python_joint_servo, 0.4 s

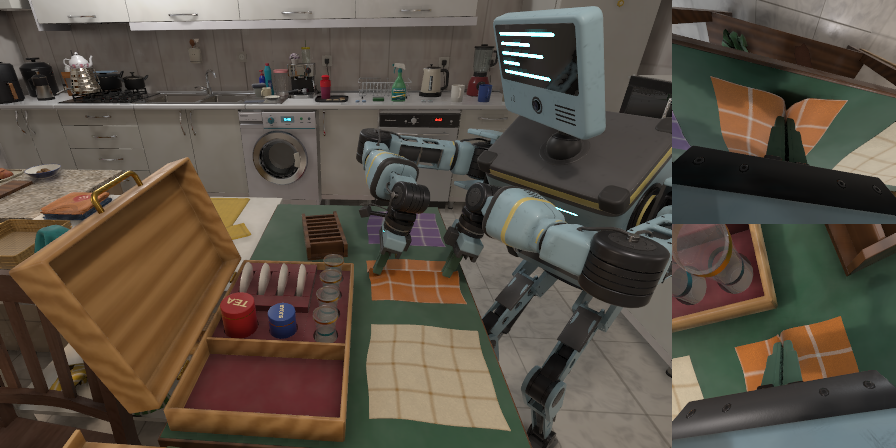R joints 135 38 -100 113 79 -90 -68, 527 -190 839, 25 -19 -95, -60 -80 0, 2. L joints 129 6 -91 116 -103 82 -107, 392 -80 840, 24 -19 -95, 61 79 0, 2. Torso joints 289. Base. Camera 1048 425 1386, -48 -75 -46, -84 55 -1
right.servo_j([2.355, 0.671, -1.753, 1.971, 1.375, -1.565, -1.195])
right.gripper.move(0.002)
left.servo_j([2.254, 0.110, -1.591, 2.020, -1.796, 1.428, -1.862])
left.gripper.move(0.002)
torso.move(0.289)
base.move(0.000, 0.000, 0.000)

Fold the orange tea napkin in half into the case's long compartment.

right.servo_j([2.373, 0.669, -1.746, 1.967, 1.397, -1.577, -1.203])
right.gripper.move(0.000)
left.servo_j([2.266, 0.110, -1.575, 2.015, -1.774, 1.437, -1.870])
left.gripper.move(0.000)
torso.move(0.292)
